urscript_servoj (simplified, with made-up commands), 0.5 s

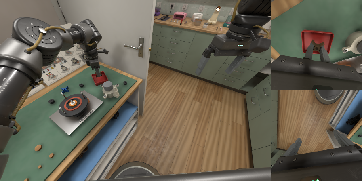R joints -29 140 53 117 -77 42 157, 425 -319 1125, 0 0 -100, 0 100 0, 110. L joints 106 3 -138 43 -67 44 -119, 693 215 923, 0 0 -100, -95 -30 0, 23. Torso joints 666. Camera 129 -5 1361, 67 -4 -74, -6 -100 0
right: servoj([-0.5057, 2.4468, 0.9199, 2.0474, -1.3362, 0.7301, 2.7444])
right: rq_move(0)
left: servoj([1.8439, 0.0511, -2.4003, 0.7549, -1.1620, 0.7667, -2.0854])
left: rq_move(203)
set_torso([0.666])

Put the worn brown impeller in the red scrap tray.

right: servoj([-0.5051, 2.4464, 0.9204, 2.0486, -1.3362, 0.7303, 2.7454])
left: servoj([1.7972, 0.0604, -2.3849, 0.7594, -1.1291, 0.7207, -2.0650])
left: rq_move(223)
